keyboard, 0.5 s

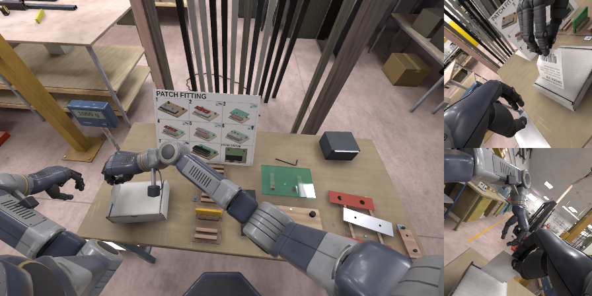R -331 553 298, -53 85 -2, -85 -53 -2, 0, tips 15 42 123, 20 52 125, 4 52 125, -12 46 121, -27 50 109. L -474 591 282, 0 100 0, -36 0 -93, 19, tips 15 -30 124, 24 -64 125, 6 -65 125, -10 -40 66, -22 -39 59. Base. Head 0 52. Camera 1560, 0 79 61, 100 0 0

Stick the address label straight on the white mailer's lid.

R> d10 f22 w1 j3 L> d16 f12 w3
